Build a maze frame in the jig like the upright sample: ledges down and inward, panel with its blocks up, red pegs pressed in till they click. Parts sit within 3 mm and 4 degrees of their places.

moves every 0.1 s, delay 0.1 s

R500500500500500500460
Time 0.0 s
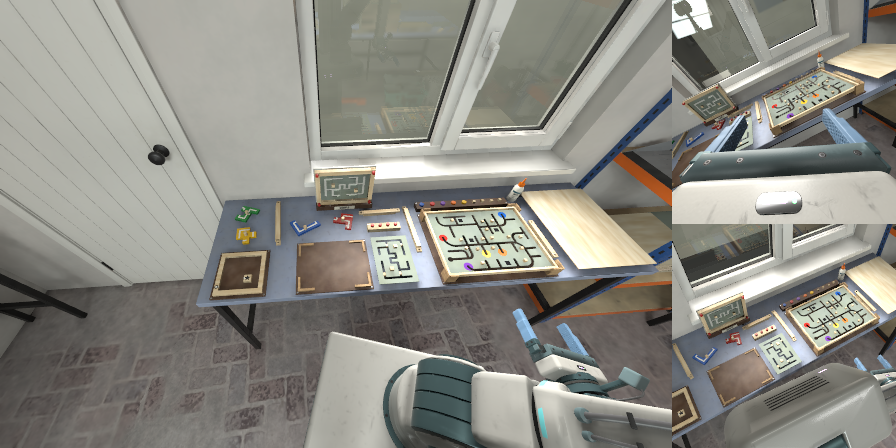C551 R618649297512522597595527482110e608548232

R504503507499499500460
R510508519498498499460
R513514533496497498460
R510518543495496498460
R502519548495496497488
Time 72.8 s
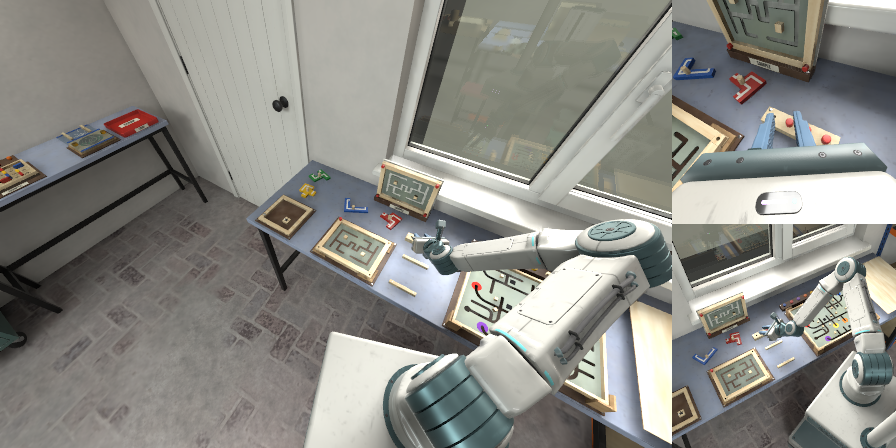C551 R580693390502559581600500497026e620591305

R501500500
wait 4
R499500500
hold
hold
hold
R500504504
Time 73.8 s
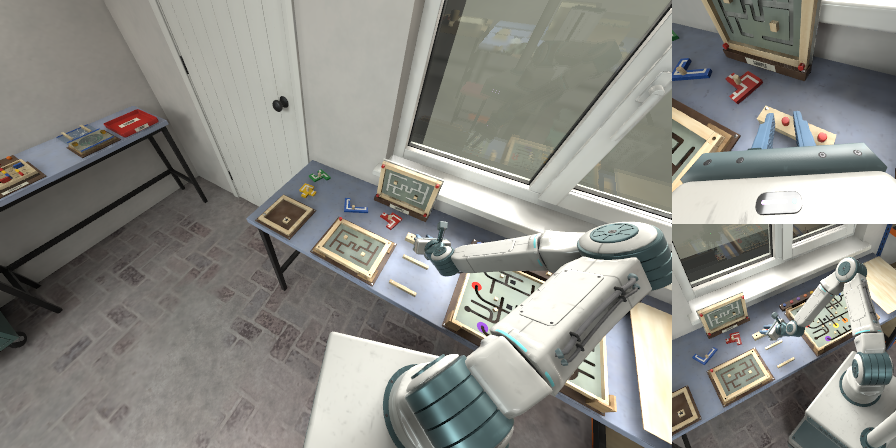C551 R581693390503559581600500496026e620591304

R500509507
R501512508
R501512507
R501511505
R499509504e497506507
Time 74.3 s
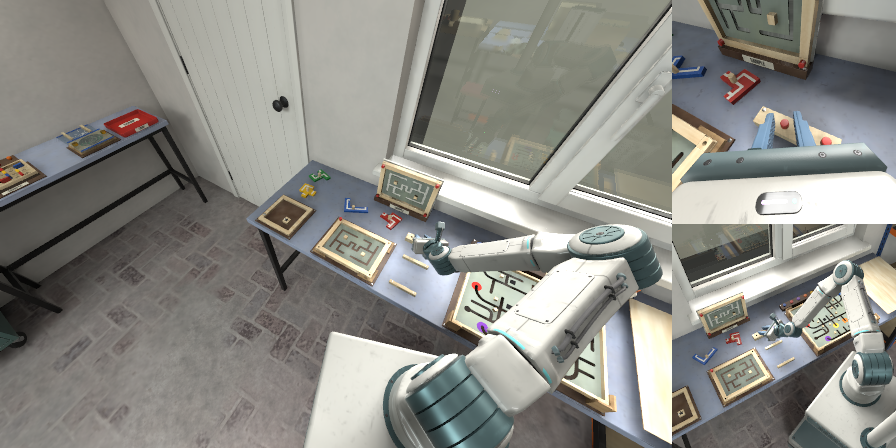C551 R581698393503559581600500496026e620596306

R500505502e497502505
Re498500502
hold
hold
R499500500500501500474
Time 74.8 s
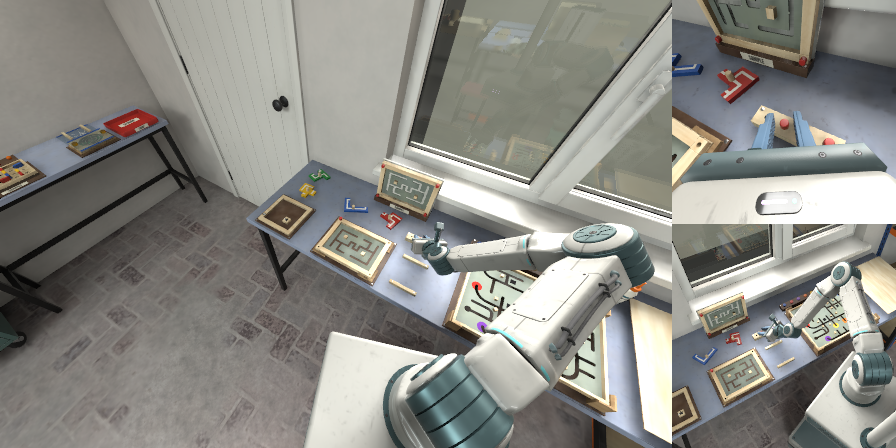C551 R581699394503559581600500496026e619597307

hold
R500500500500500500500
hold
hold
R500497500
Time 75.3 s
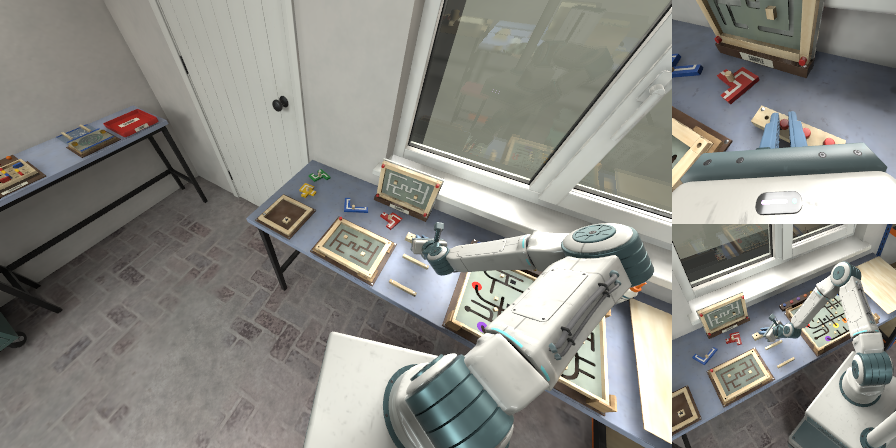C551 R581700394503558581600500496012e619597307

R500493500
R500489499
R499486499
R495482500
R489480499
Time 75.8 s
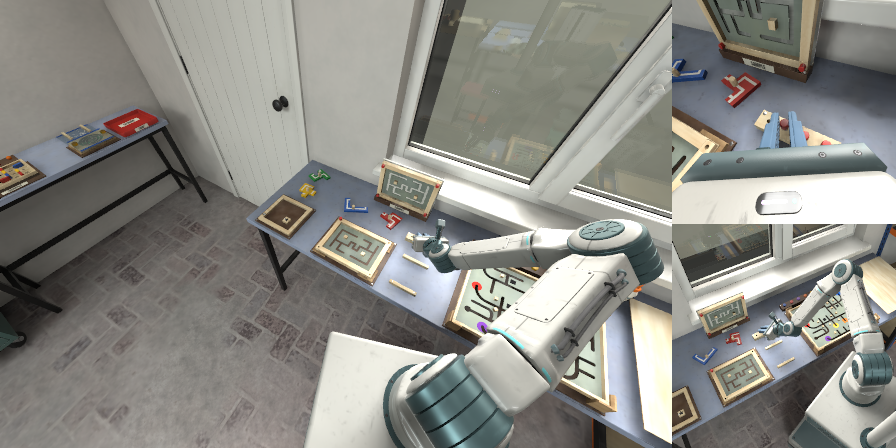C551 R581695393503558581600500496012e619593307

R477481498
R466485496
R456492495
R452498494
R455504494
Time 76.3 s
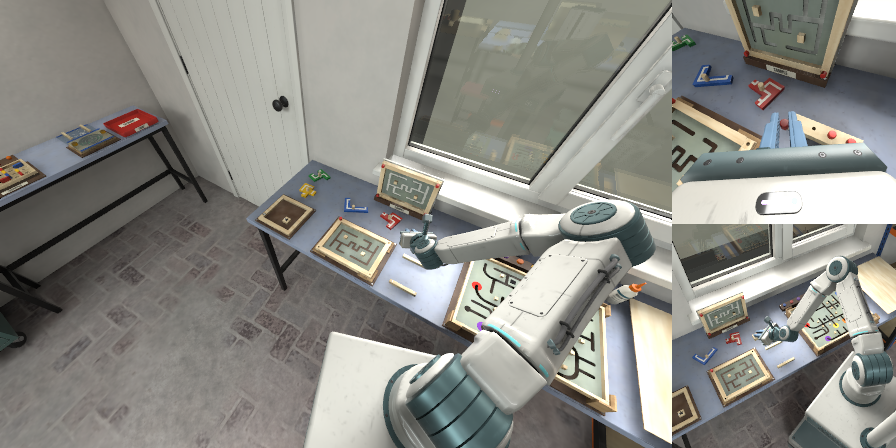C551 R562688391503558581600500496012e611587314

R462509495e480513526
R473512497
R484512498
R494508499
hold
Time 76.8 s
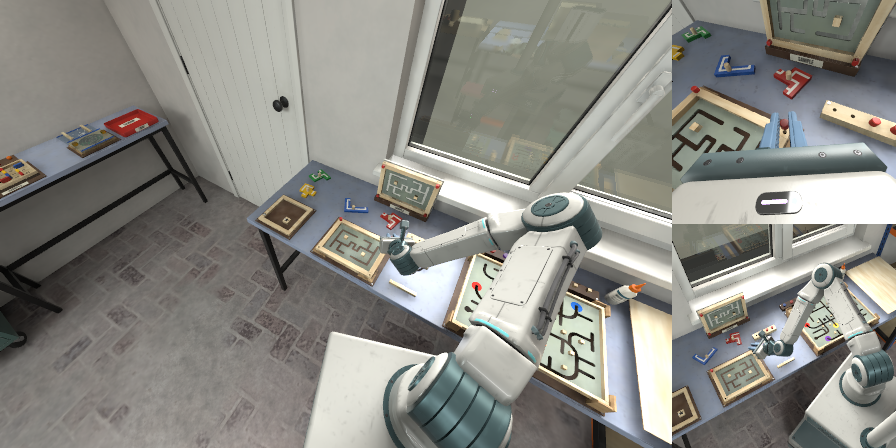C551 R550693390503559581600500496012e605594323

R500500500
hold
R500501500
R500503500
R500505501499500500500
R500507501
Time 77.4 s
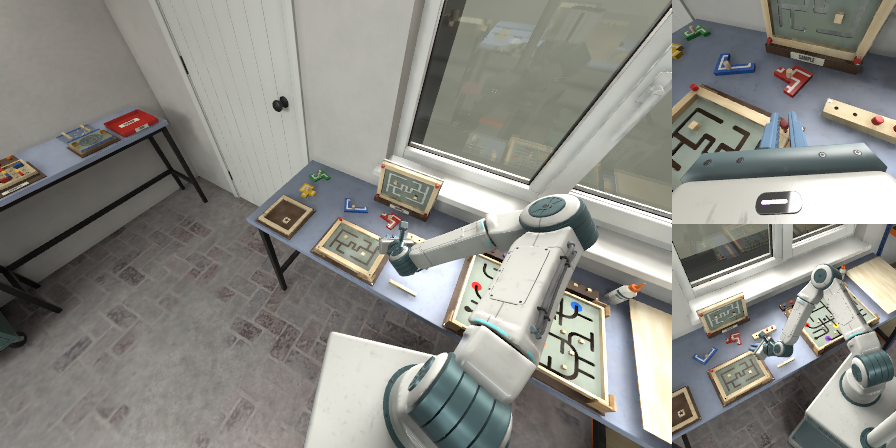C551 R550694390503559581600500496012e605594323

R500508500
R500510500
R500511500
hold
hold
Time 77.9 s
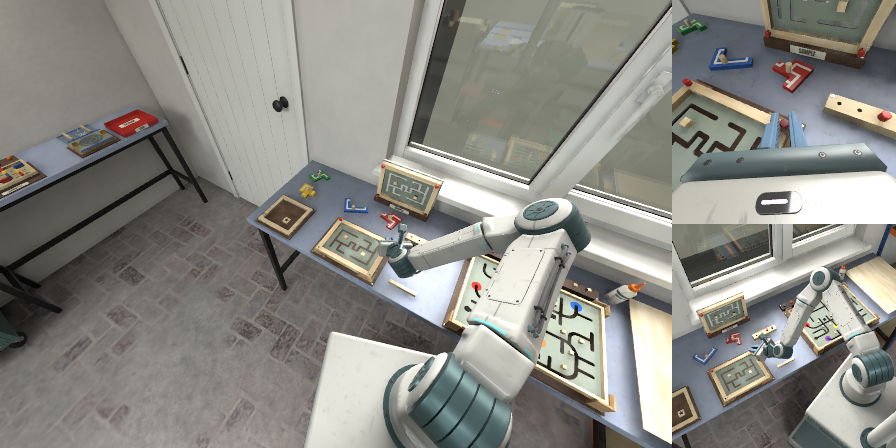C551 R550698390503559581600500496012e605598324

R500503500
hold
R499504500
R499505500500500500500
R500507500501500500500
R499508500
R499508500
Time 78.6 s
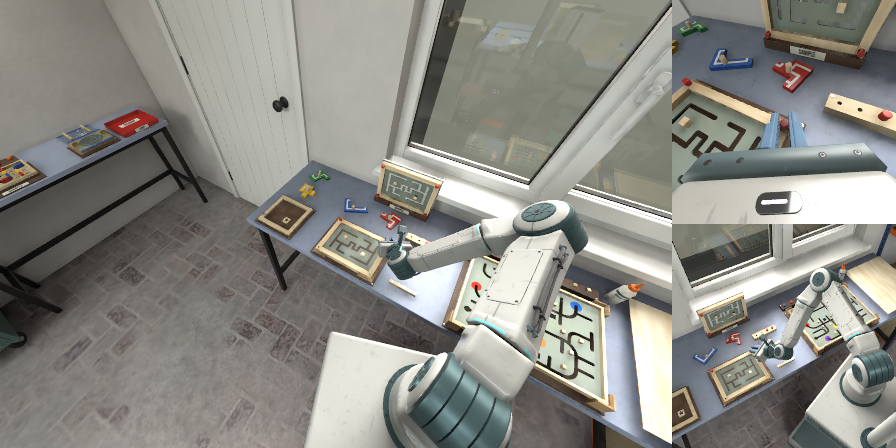C551 R550699390504557582600500496012e605601324

R499503500
R500500500
hold
hold
R499500500500500500514
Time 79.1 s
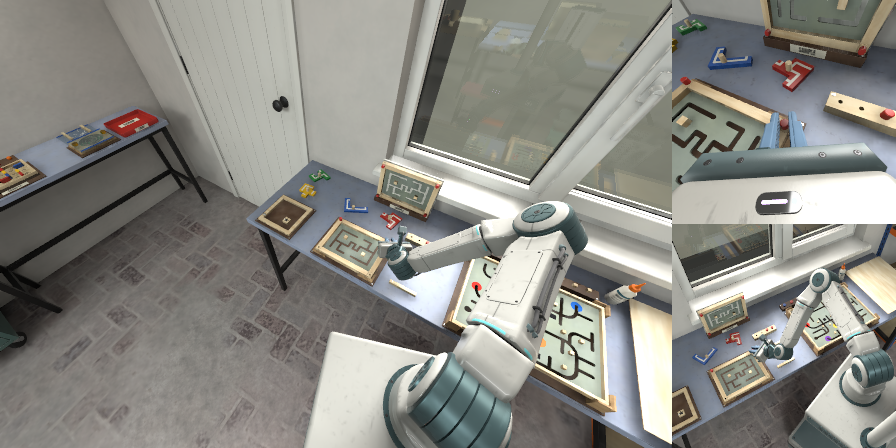C551 R550699390503558582600500496012e605600324

hold
hold
hold
R501499500
R504493500
R508487499500502500500
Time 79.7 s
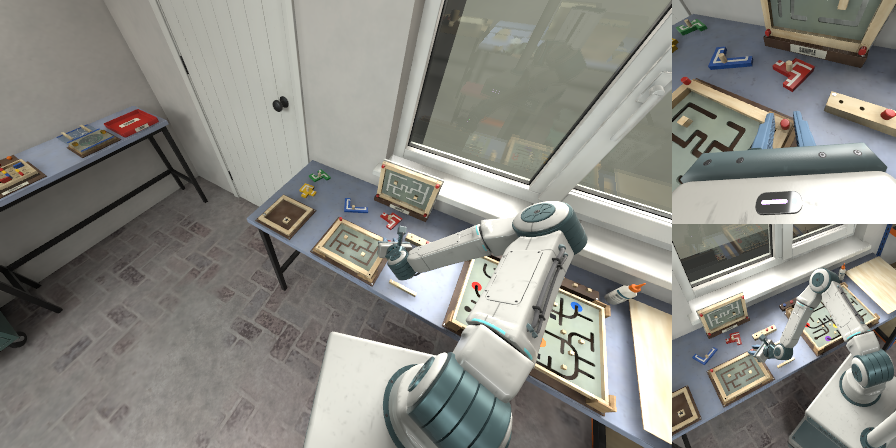C551 R550698390503558582600500496026e605599324

R519484497500505500500
R530485496499508500500
R542489495499511500500
R549494495499514500500
R552500494499515500500
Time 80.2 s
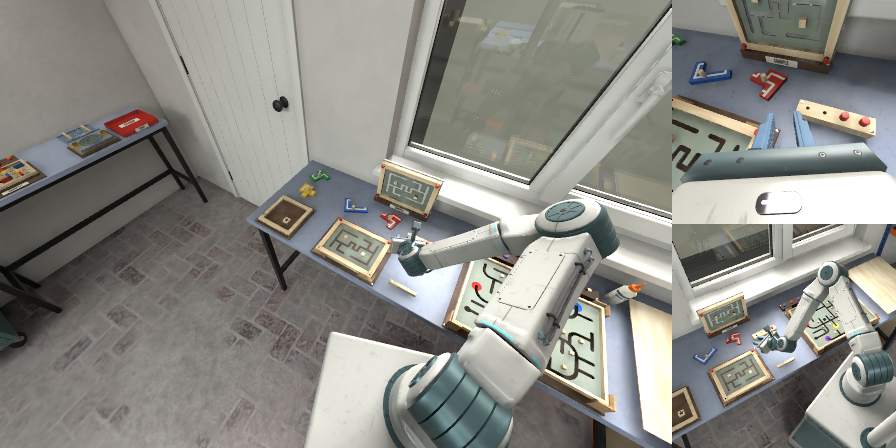C551 R567692388516559579598500480026e611592316

R551502494499514500500e512493484
R544503495499512500500
R534504496499510500500
R520503497
hold
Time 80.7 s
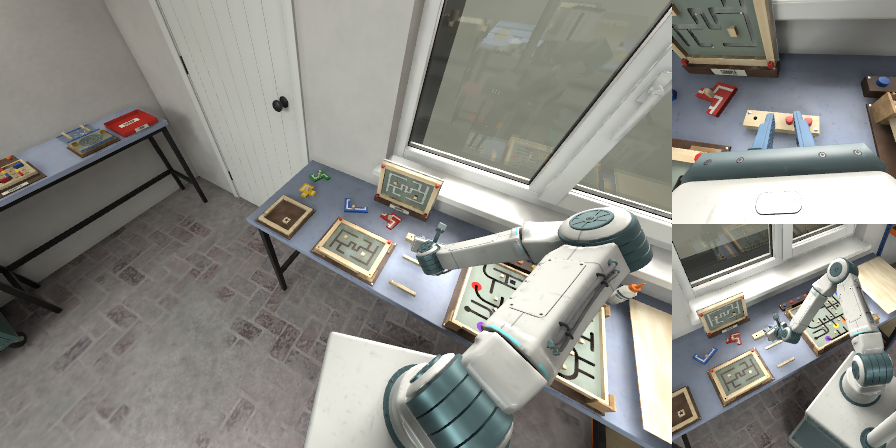C551 R586693386530560574593500462026e615590311

hold
hold
R500505504
R502510507
R503513508500500501500
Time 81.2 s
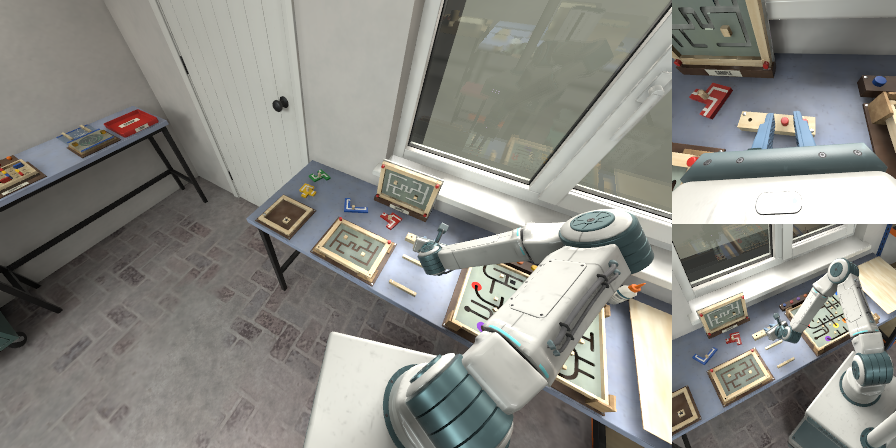C551 R587694386530560574593500462026e616591310

R503512507
R502510504
R501508503
R501505502
hold
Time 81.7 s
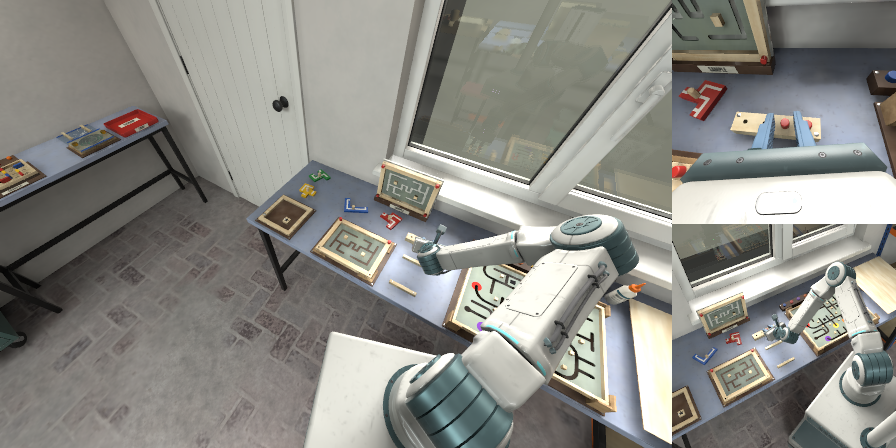C551 R588700389530560574593501462026e616597312

R500500500
hold
R500500500500500500474
R500500500
hold
hold
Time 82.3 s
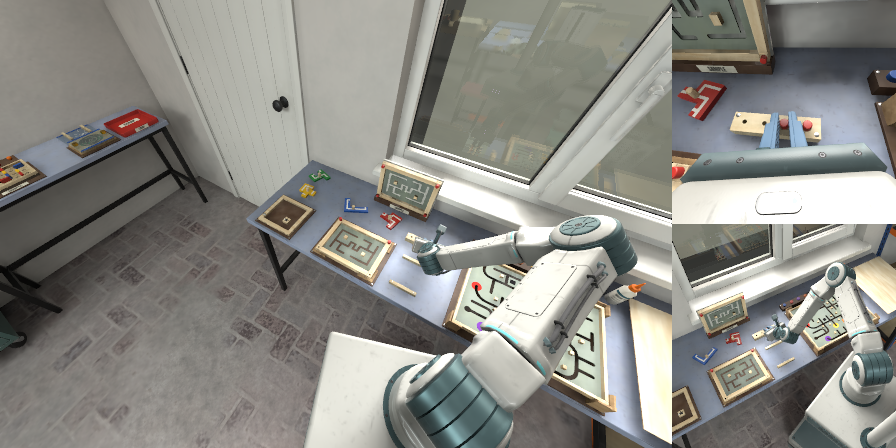C551 R588700389530560574593501462012e616597312

R500499500
R500496500
R500493500
R500488500
R499484499
R494480496
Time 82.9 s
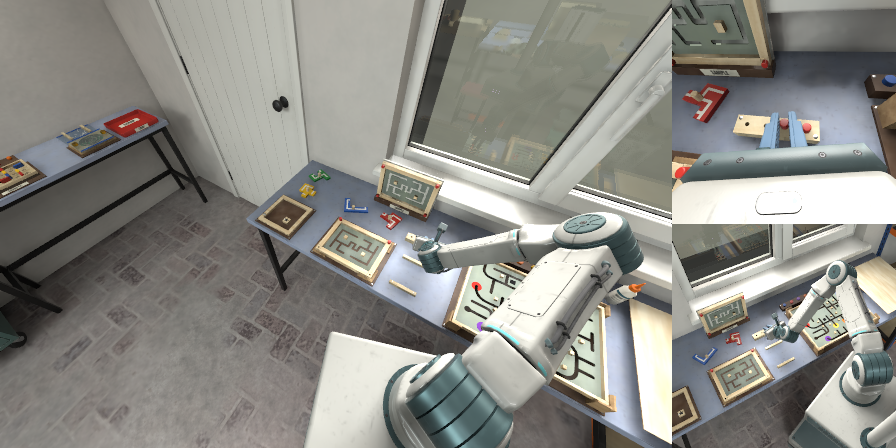C551 R588696389530560574593501462012e616594311

R486479492
R474482486
R464487480
R456493475
R453497473
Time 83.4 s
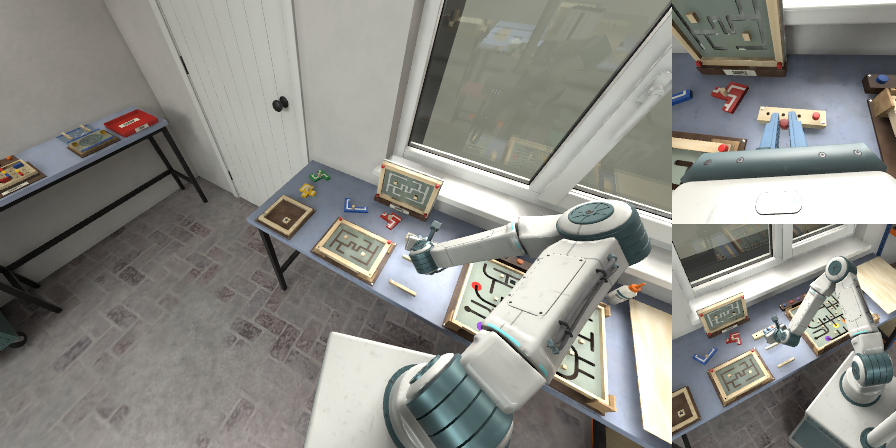C551 R576688382530560574593501462012e613587312

R451500474
R451500475
R450501477e470517532
R449500479
R449501481
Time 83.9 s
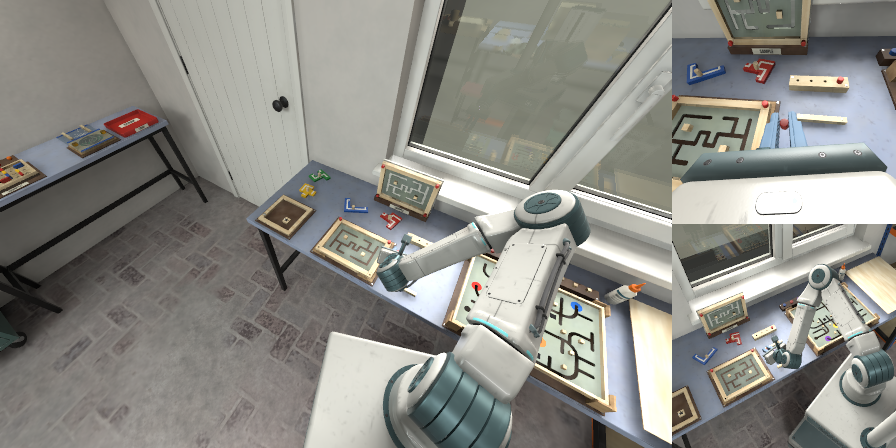C551 R551688369530560574593501462012e602593325

R452502480
R460506477
R469510474
R481512479
R490512486
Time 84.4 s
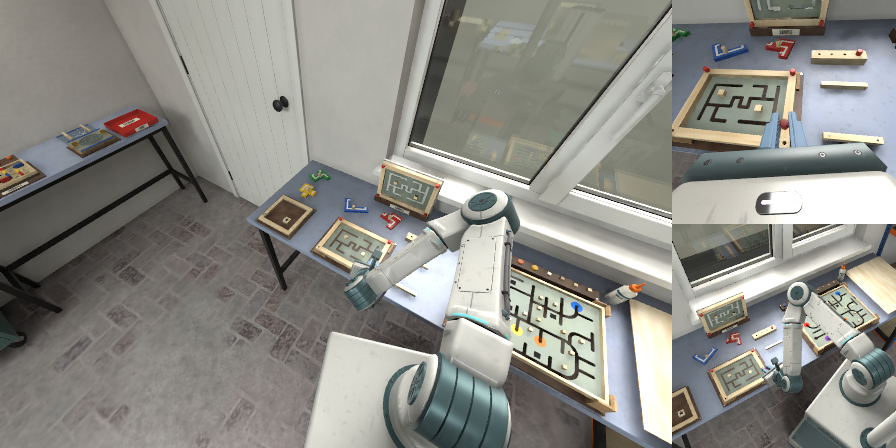C551 R531691357530560574593501462012e584606339

R497508494
hold
R500500500
hold
R500500500
R500503500
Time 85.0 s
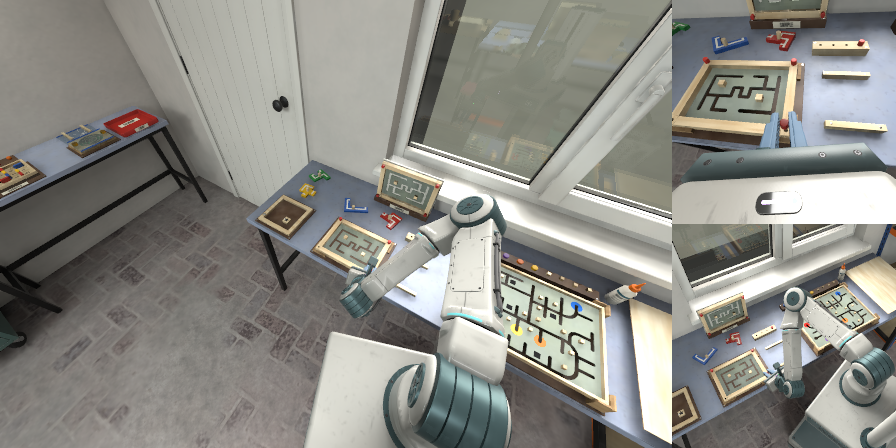C551 R529693355530560574593501462012e581612341

R500505501
R500507501
R500508500499500500500
R500510499
R500511500
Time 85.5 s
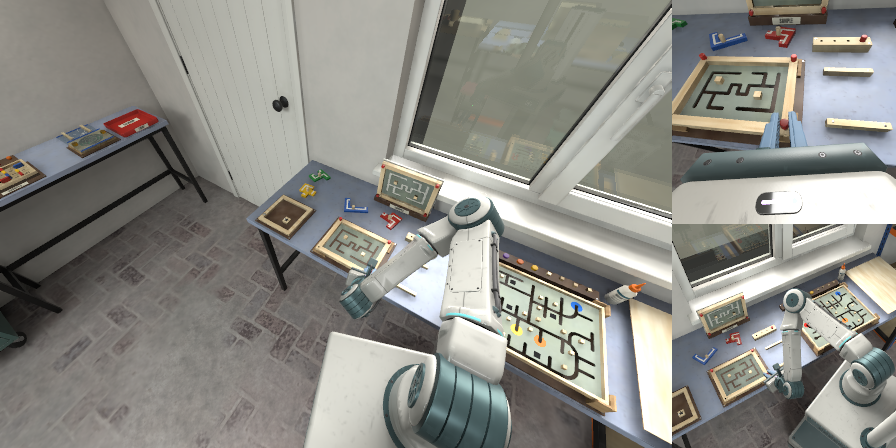C551 R529696355530561573593500462012e580613341

R500508500
R500504500
hold
hold
R499505500503500499500
R499507499505500498500
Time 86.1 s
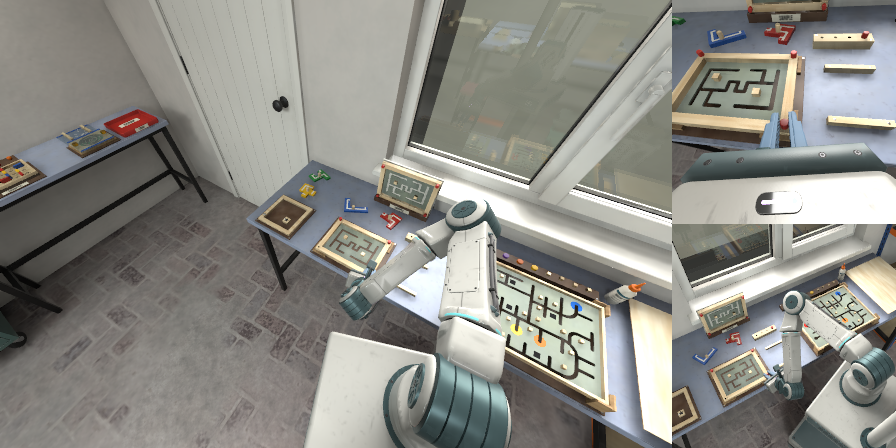C551 R529698355530560574593500462012e579615342

R499507500504500498500
R499505500
R499503500
R499501500499500501500
R499500500
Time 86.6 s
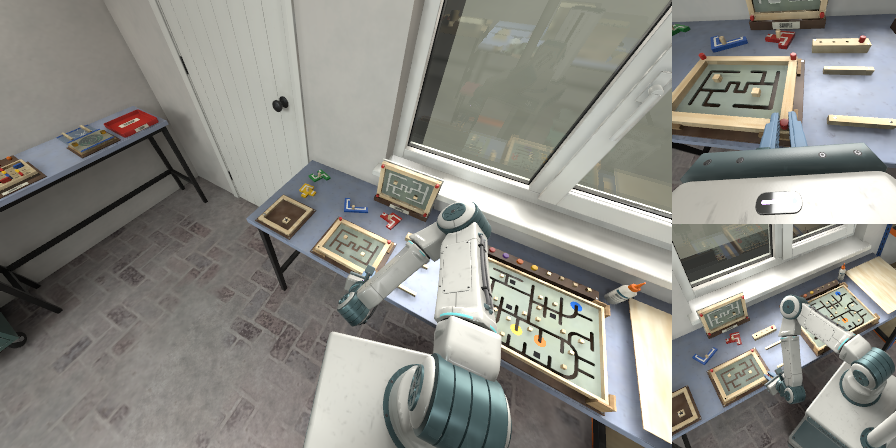C551 R529699355532555577592500462012e576619343

hold
hold
R499500500500500500514
hold
hold
hold
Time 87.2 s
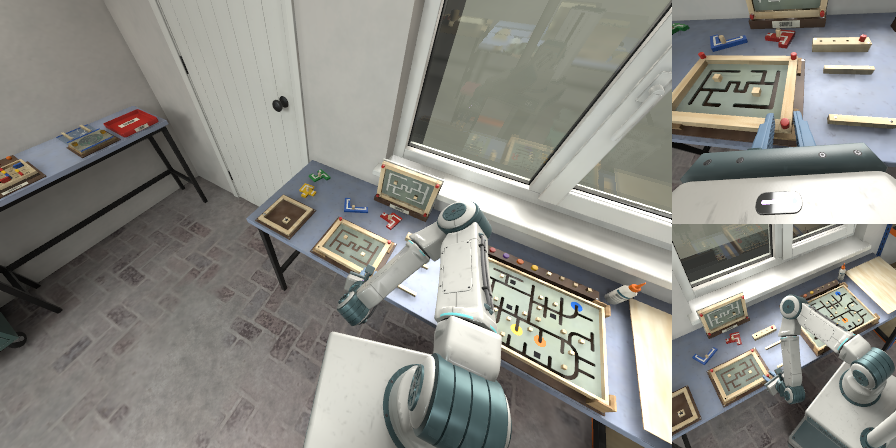C551 R529699355532555577592500462026e576619343

R502496502
R504490504
R511485509
R520484515
R531486520499500501500
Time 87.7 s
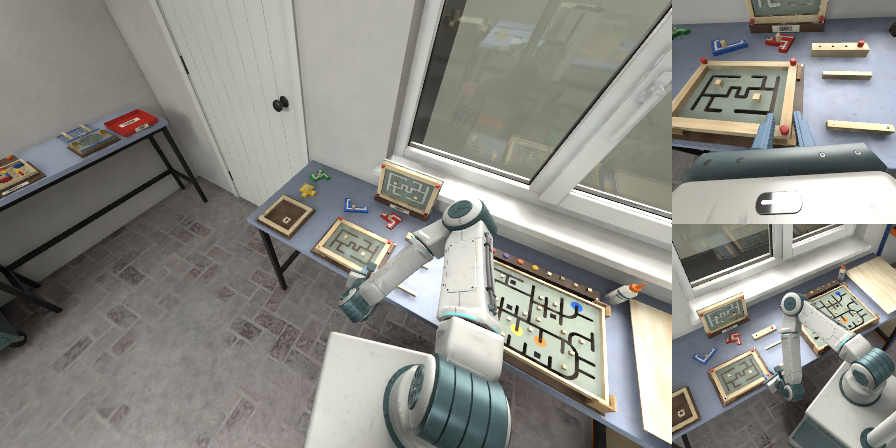C551 R530696357532555577592500462026e579615342

R541492520
R548496517
R551499514499500500500
R552500514
R552500515
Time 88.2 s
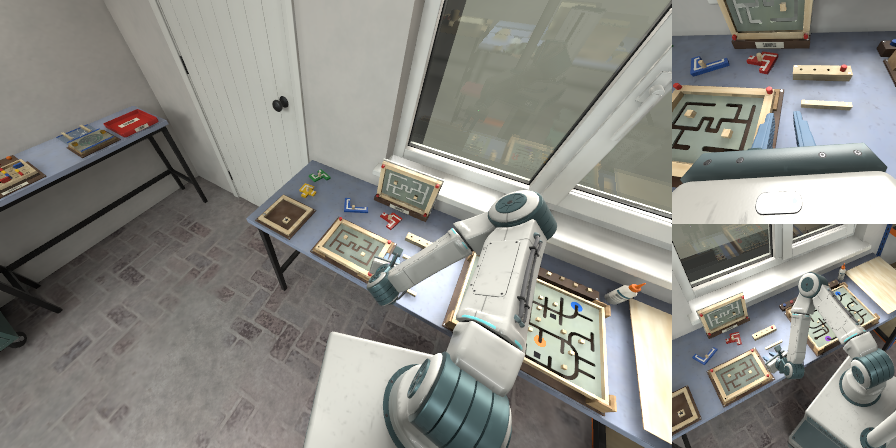C551 R551692366531557576592500462026e597599330

R551500516
R550500517499500501500
R549500519e516479475
R549501519499500500500e515483477
R544503518e513490481
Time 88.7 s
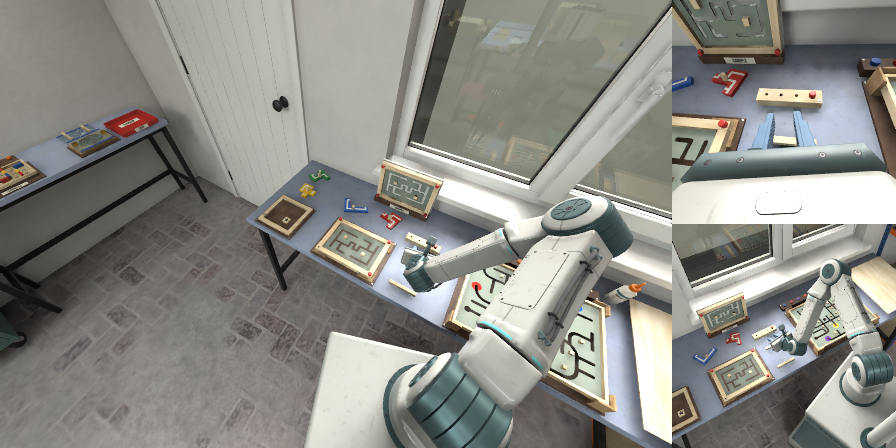C551 R577692375531558575592501462026e610588315

R538504515499500500500
R526504510
R512501505
hold
R499500500
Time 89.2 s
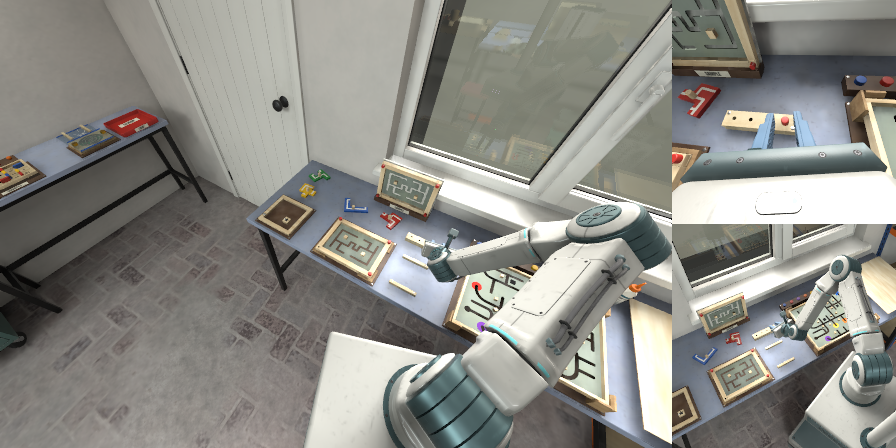C551 R594693381531559575592500462026e614585309

hold
hold
R501504503
R502509506
R503512508
R503512507
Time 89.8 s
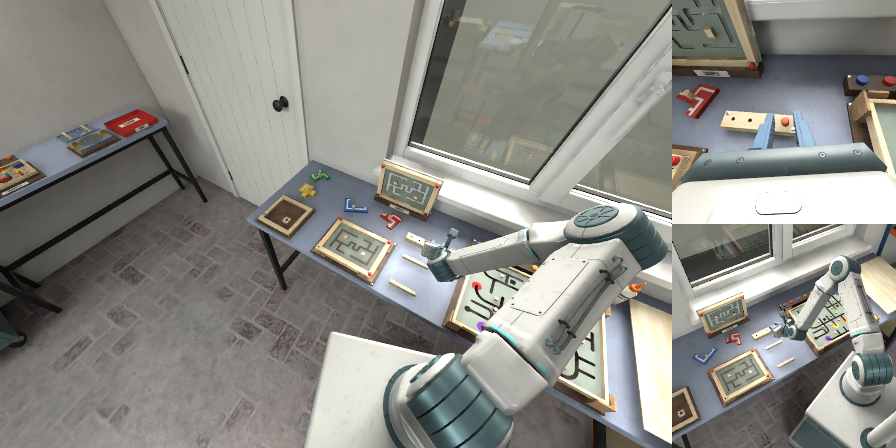C551 R594695382531559575592500462026e615587310

R502511505
R502509503
hold
hold
hold
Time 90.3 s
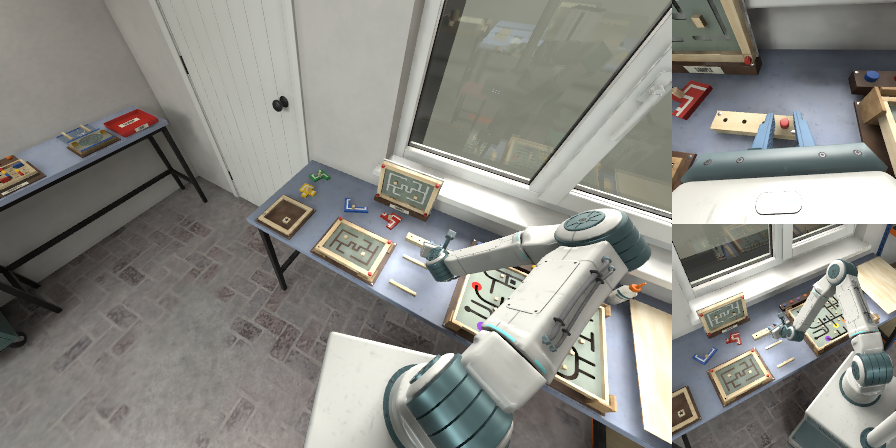C551 R595700385531559575592500462026e615592311

R500500500500500500474
hold
hold
hold
R500498500
R500494500
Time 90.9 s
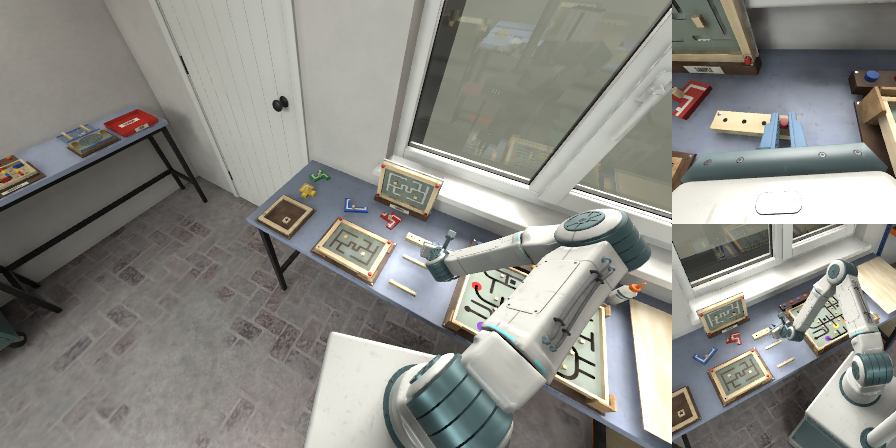C551 R595700385531559575592500462012e615592311

R500489500
R500485500
R495482500500499500500
R486480500500497500500
R472481501500494500500
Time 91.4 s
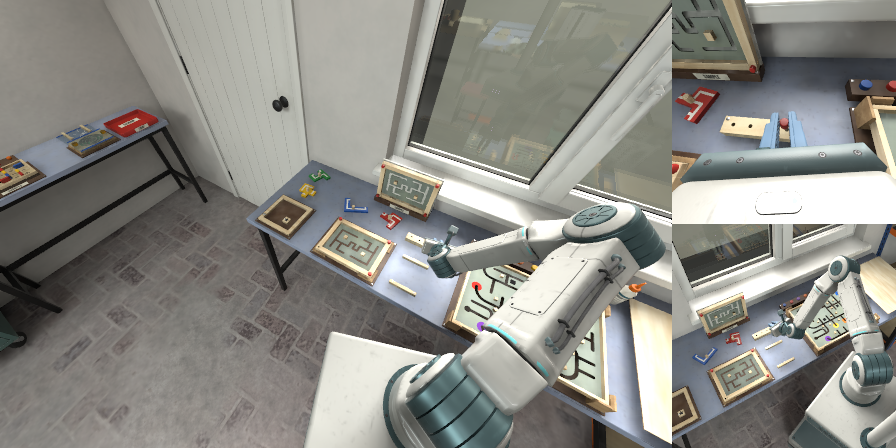C551 R594693385530559575593500463012e614586310

R458485501500491500500
R448491501500488500500e484493515
R442495501500487500500e481498520
R440498501500487500500e481502521
R440500501500487501500e481506521
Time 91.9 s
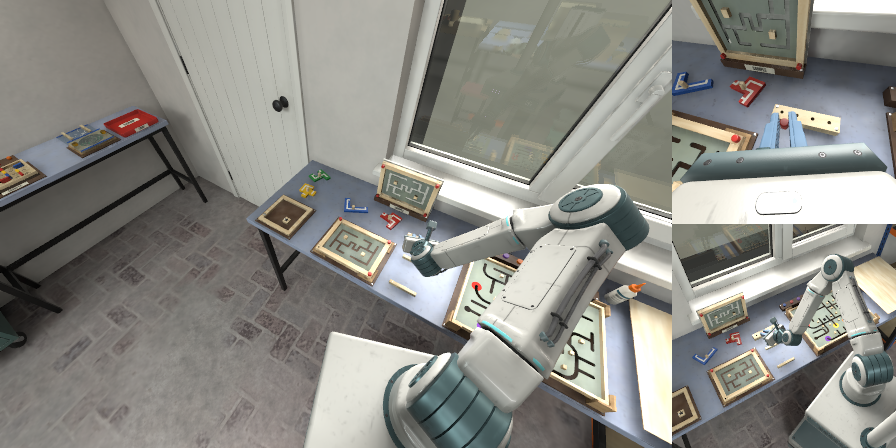C551 R567687385515559580598500482012e605581317

R440500501500487501500
R440499501500486500500
R439500500500486500500
R440500500500487500500
R440500500500487500500
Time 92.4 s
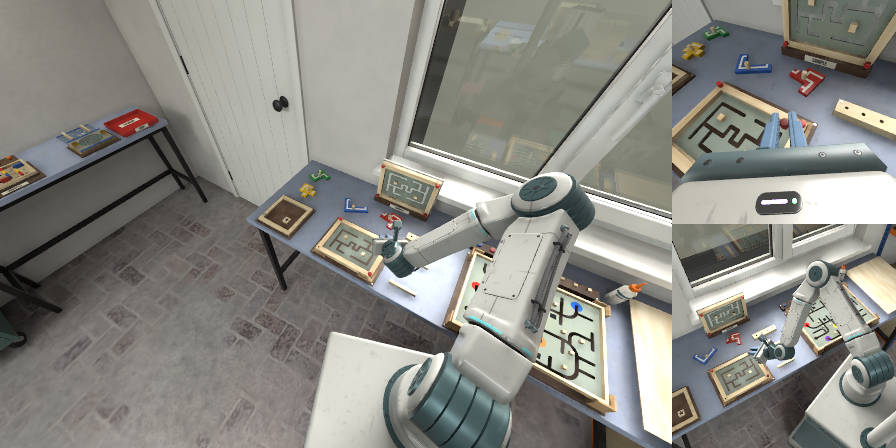C551 R536687385495559581600500506012e594585328

R440500499500487500500e469504521
R440500499500487500500
R440500500500487500500
R441500500500486500500
R441501499500486500500
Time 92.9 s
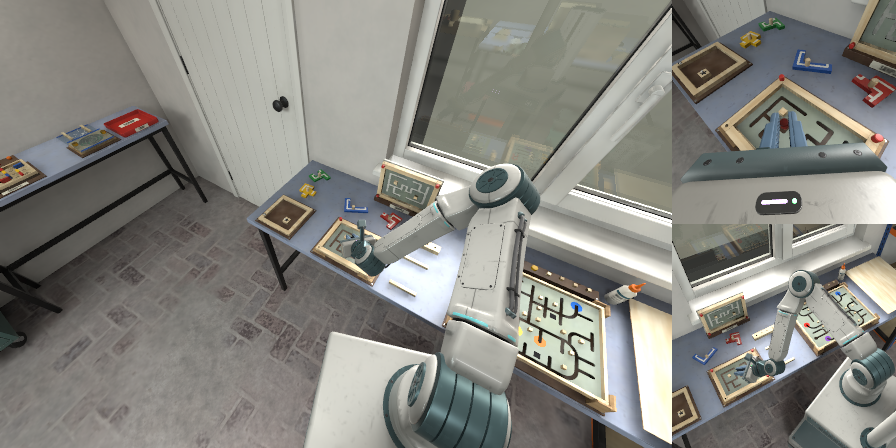C551 R508688385479559578597500526012e581587336

R443504499500487501500
R447508499500489501500e468511513
R459511499500491500500
R472512499500494500500
R486509500500496500500
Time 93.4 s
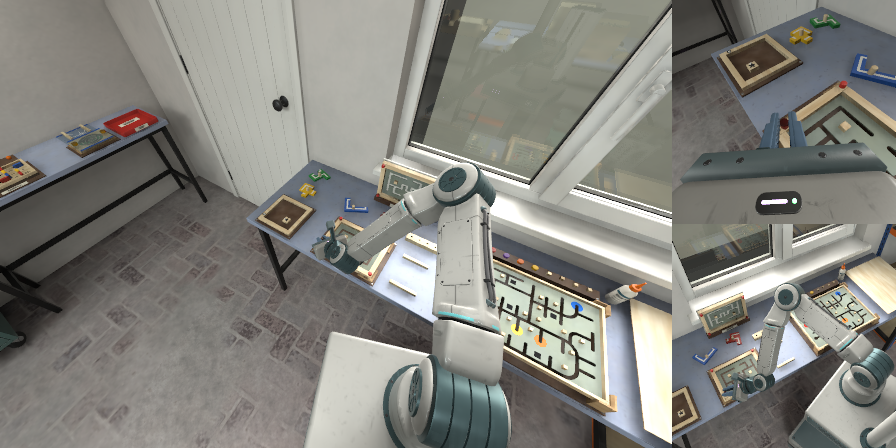C551 R482691385464559572589500545012e564593344

hold
hold
hold
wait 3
R501500499
hold
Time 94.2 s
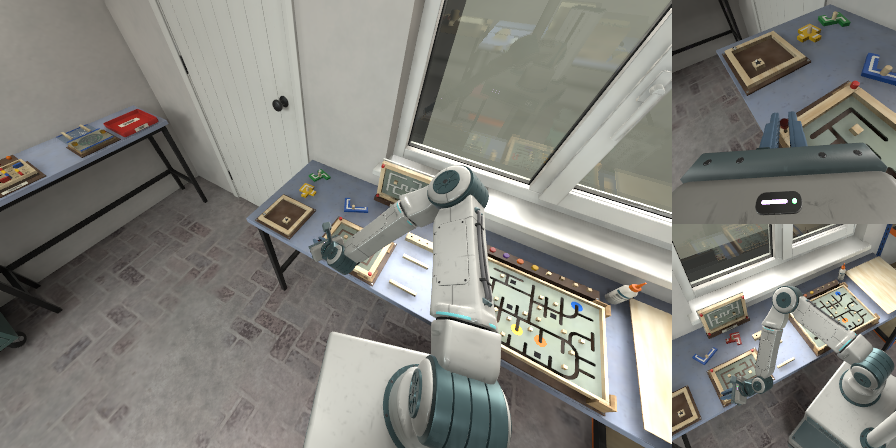C551 R480692384462559572588500547012e563594344

hold
hold
R500502501
R499505501499500500500
R499508500
R500509500
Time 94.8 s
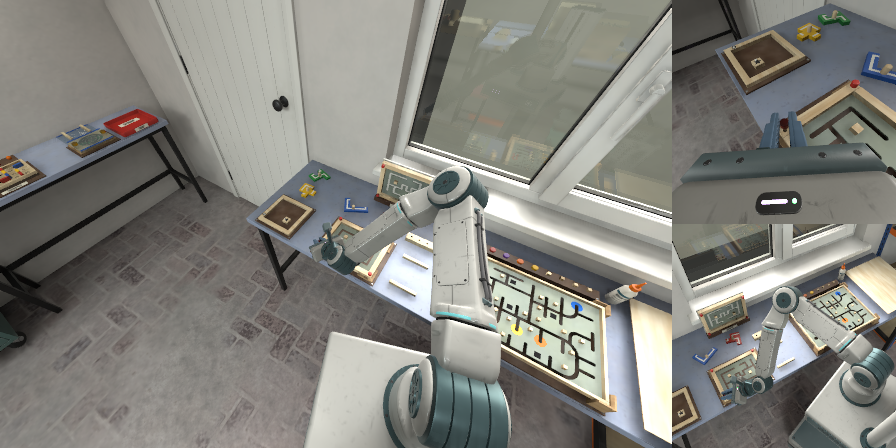C551 R480693385462559571588500547012e563595344

R500510500
R500510500
R500508500
R500505500
hold
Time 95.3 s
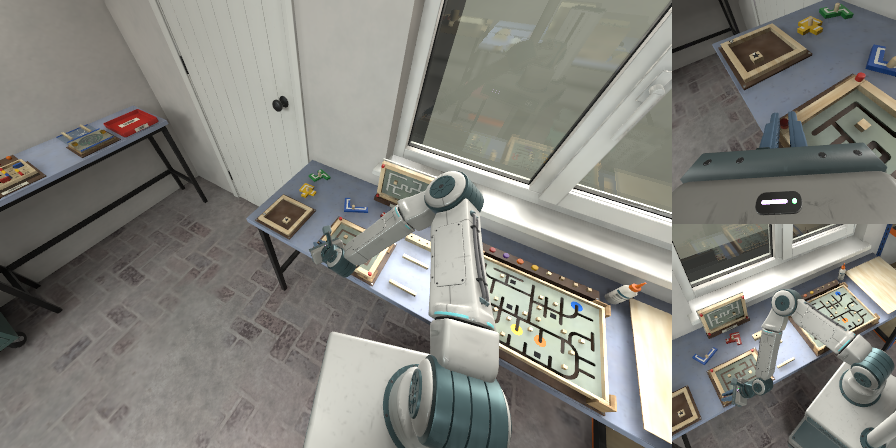C551 R480697385462559571588500547012e563599345

hold
R500505500
R500507500
R500508500
R500508500
R500506500499500500500
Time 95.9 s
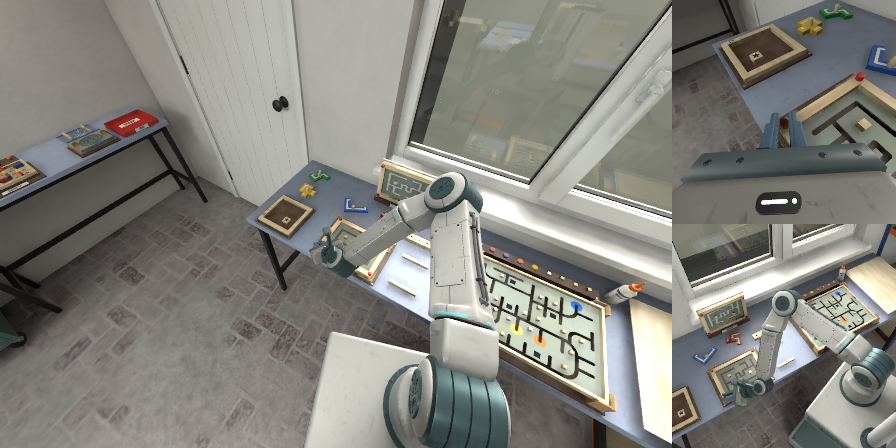C551 R480698385462558572588500547012e563600346

R500501500
R500500500
hold
hold
R500500500500500500528
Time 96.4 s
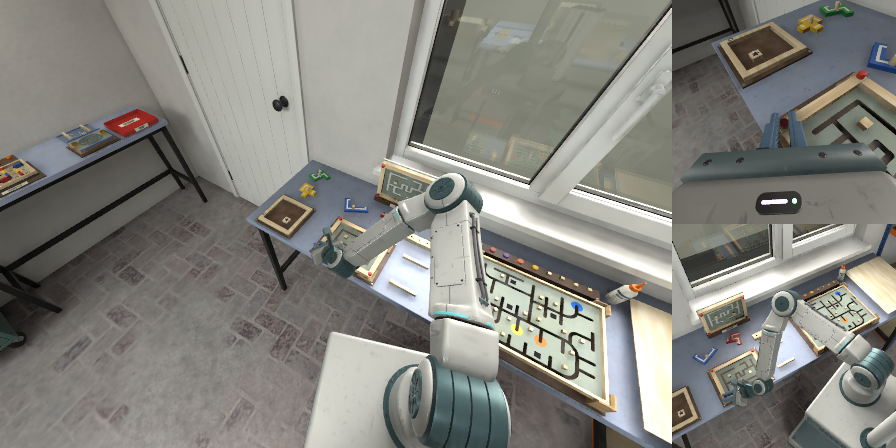C551 R480698384462559571589501547012e563600345

hold
hold
hold
R500496500
R501489499
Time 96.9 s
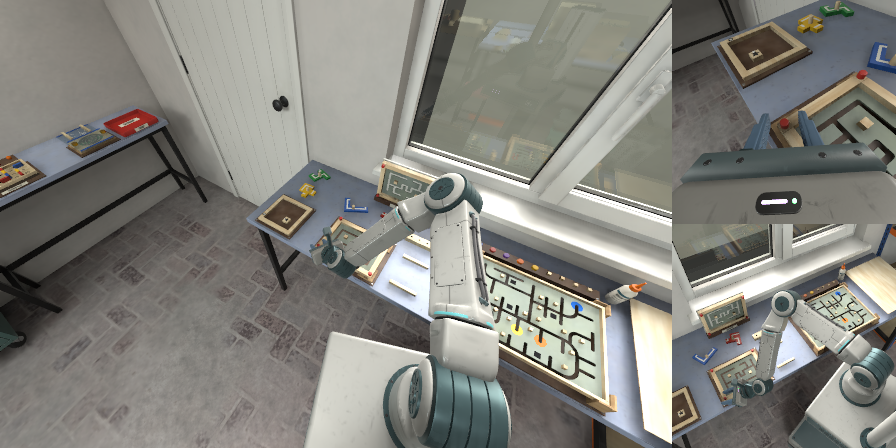C551 R480698384462559571589501547040e563600345

R503480496
R505473491
R508467486
R510465481
R511467479e507465487
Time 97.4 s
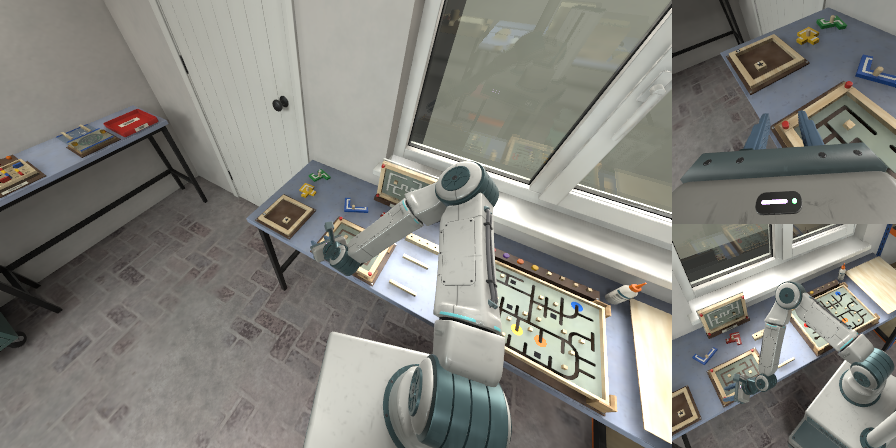C551 R483686380462559571588501547040e566590343

R510472481e505469487
R506481487e504479491
R503492494e503491496
Re500498499
hold
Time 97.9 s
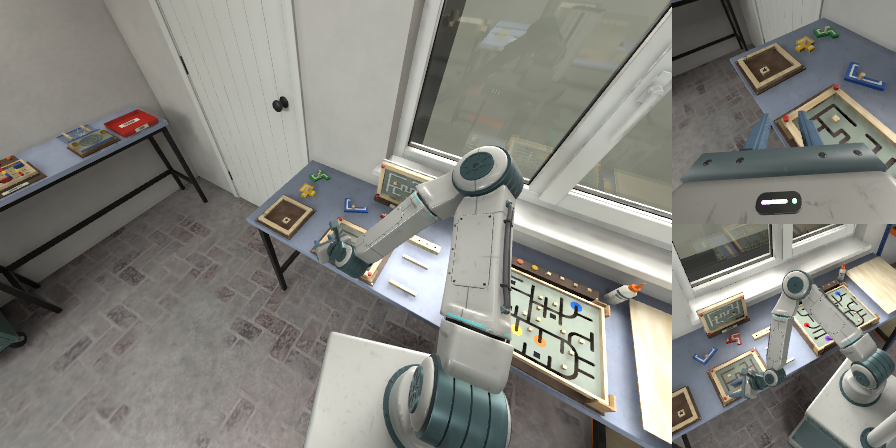C551 R486676373462559571588501547040e569578337

hold
hold
hold
hold
hold
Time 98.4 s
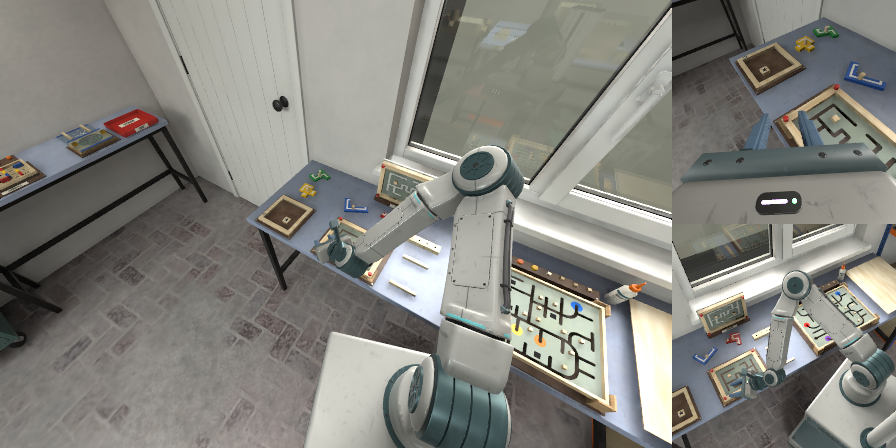C551 R486676373462559571588501547040e569578337

hold
hold
hold
hold
hold
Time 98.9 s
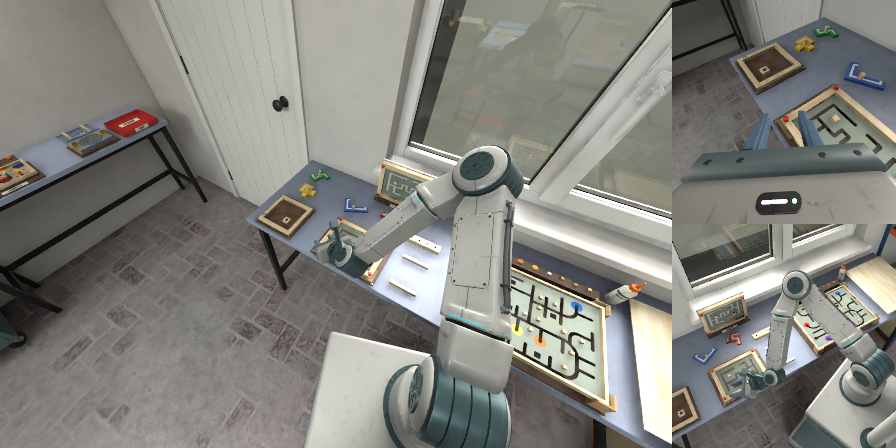C551 R486676373462559571588501547040e569578337

done
